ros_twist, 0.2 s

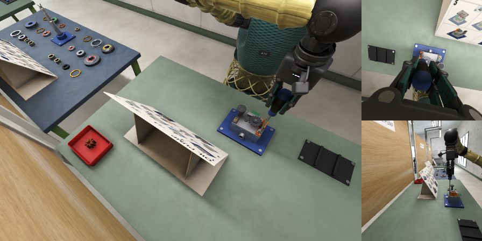R 748 75 275, 0 0 -100, -28 -96 0, 27. Base. Camera 1121 -19 674, -44 -29 -85, -43 90 -8

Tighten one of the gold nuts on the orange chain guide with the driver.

twist: {linear: {x: -0.002, y: -0.002, z: 0.000}, angular: {x: 0.00, y: 0.01, z: -1.87}}
gripper: {position: 0.000}
cmd_vel: {linear: {x: 0.000, y: 0.000}, angular: {z: 0.00}}
